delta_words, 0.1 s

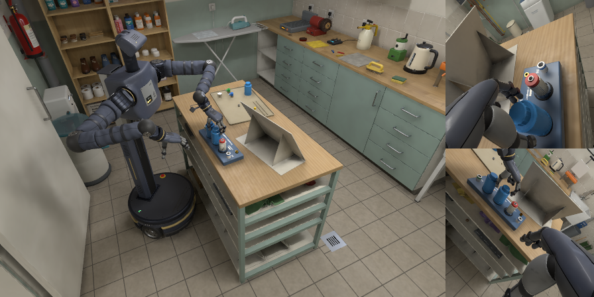R -276 837 1022, 0 100 0, 78 0 63, 96, tips 15 -12 123, 21 106 124, 4 106 125, -13 107 122, -28 104 102. L -90 956 1348, 0 100 0, -86 1 51, 68, tips 15 -5 125, 24 -88 126, 6 -88 125, -10 -40 66, -22 -39 60. Base. Camera 1930, -3 63 78, 100 5 0

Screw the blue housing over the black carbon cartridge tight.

R near 1 tipaway 0t500500500 L down 5 near 1 ccw 21 tipright 1t500500500i500500500m500500500r500500500l500500500 B500500500
